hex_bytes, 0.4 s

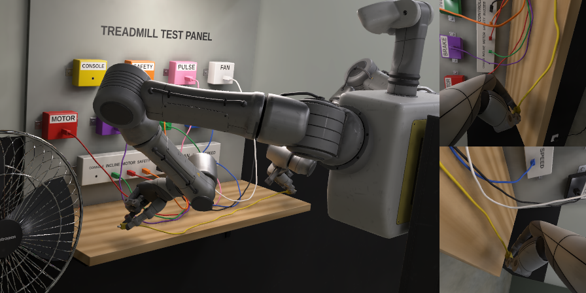R 281 537 1965, 61 71 36, -50 -1 87, 0, tips 17 40 134, 17 63 135, 7 47 71, -11 45 62. L -177 538 1505, -62 71 -34, 49 1 -87, 1, tips 16 -37 134, 18 -61 135, 7 -47 71, -11 -44 63. Base. Camera 588, 2 21 98, 100 -10 0

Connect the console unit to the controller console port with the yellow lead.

7FE7E47607C68007BFFFF7F48047FF80080080080180F7DC80081D7F17C87F27BB8397F9818FFF8008008008008008008017FE7DD8007F57E7800800800
